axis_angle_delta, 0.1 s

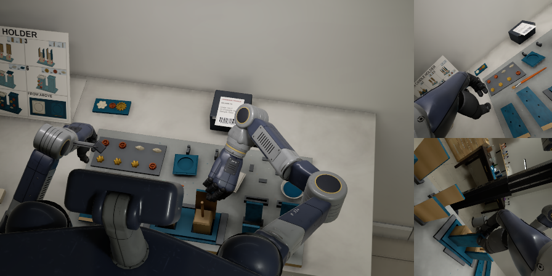R 428 -78 162, -10 46 -88, -99 -6 9, 0, tips 15 37 124, 23 52 126, 4 52 125, -10 40 59, -20 37 55. L 460 272 225, 0 -1 -100, -100 0 0, 22, tips 15 -28 125, 23 -65 125, 6 -65 125, -10 -40 67, -21 -39 60. Base. Camera -419 -241 1621, 57 12 -81, 18 -98 -2

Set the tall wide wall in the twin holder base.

right position: 0.0 0.5 -0.1; rotation: -0.99 -0.17 0.00 2.6; thumb: 0.2 2.8 -1.3; index: -0.3 -1.4 -0.6; middle: 0.1 -1.2 -0.6; ring: 0.0 0.0 0.0; little: 0.1 0.0 0.1
left position: 0.0 0.0 0.0; gripper: 2.2; thumb: 0.0 0.0 0.0; index: 0.0 0.0 0.0; middle: 0.0 0.0 0.0; ring: 0.0 0.0 0.0; little: 0.0 0.0 0.0
base: 0.0 0.0 0.0
